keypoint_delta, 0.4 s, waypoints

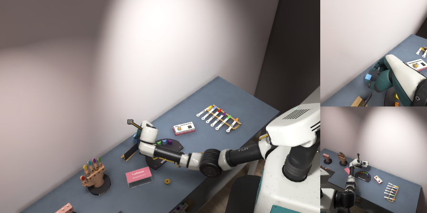R -158 1186 988, -49 85 18, 33 0 94, 20, tips 15 22 125, 15 71 126, 7 44 74, -10 40 66, -22 39 60. Base. Camera 1262, -2 71 71, 100 4 0

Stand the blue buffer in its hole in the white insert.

R489526503502500509497500493t500506500i500493500m500500499r500500499l500500500 B500500500
